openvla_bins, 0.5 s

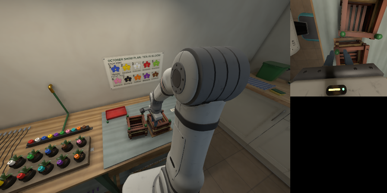R 64 182 683, 0 79 62, -38 -57 73, 30. Camera 726, 0 -79 -62

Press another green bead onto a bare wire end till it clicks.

45 95 131 129 77 87 70
